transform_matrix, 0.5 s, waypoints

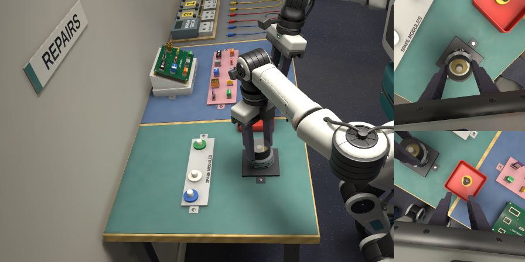R 430 -118 128, 27 9 -96, 30 -95 0, 38. L 494 60 63, 0 0 -100, -77 -64 0, 57. Camera 543 769 773, 11 -74 -66, -99 -1 -16
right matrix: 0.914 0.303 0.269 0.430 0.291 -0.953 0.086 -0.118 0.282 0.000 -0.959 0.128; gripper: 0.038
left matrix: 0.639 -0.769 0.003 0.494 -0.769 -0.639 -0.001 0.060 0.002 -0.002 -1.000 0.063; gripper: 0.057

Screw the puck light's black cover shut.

left gripper: 0.072
